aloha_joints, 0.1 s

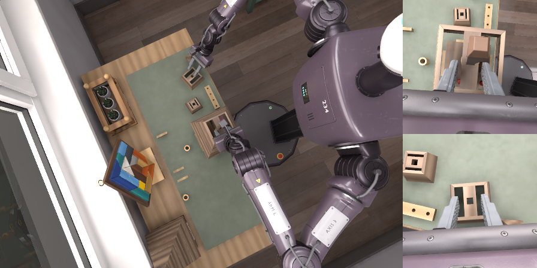R joints 76 77 -120 103 -14 -2 -106, 476 -325 105, 47 32 -82, 56 -83 0, 34. L joints 93 46 -99 125 -54 -5 94, 404 19 281, 14 -47 -87, -95 -30 0, 36. Torso joints 817. Base. Camera 504 125 1191, -2 -11 -99, -99 16 0
[1.615, 0.805, -1.727, 2.181, -0.941, -0.089, 1.637, 0.33, 1.333, 1.348, -2.088, 1.790, -0.245, -0.043, -1.858, 0.31, 0.817, 0.000, 0.000, 0.000]

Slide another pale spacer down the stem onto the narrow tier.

[1.626, 0.817, -1.718, 2.193, -0.952, -0.077, 1.645, 0.33, 1.333, 1.348, -2.089, 1.791, -0.244, -0.043, -1.859, 0.31, 0.817, 0.000, 0.000, 0.000]
